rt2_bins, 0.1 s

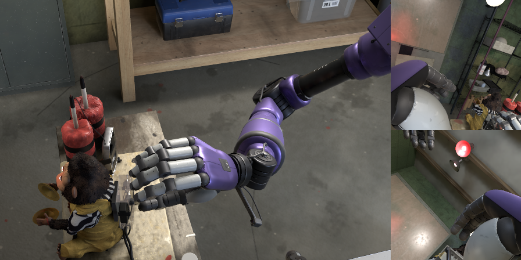R 869 -80 210, 98 5 -16, 14 31 94, 79, tips 26 29 217, 37 134 219, 7 135 219, -22 135 213, -48 139 191. L 755 246 392, 9 -84 -53, -99 -3 -13, 168, tips 26 18 216, 37 -182 218, 7 -183 219, -22 -184 213, -49 -181 180. Camera 991 706 1271, -20 -66 -72, -97 26 3

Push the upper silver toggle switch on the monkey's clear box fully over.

0 119 120 130 128 128 128 134 128 128 128 128 128 128 128 128 128 128 128 128 128 128 128 128 128 128 128 128 128 0 128 128 128 128 128 128 128 128 128 128 128 128 128 128 128
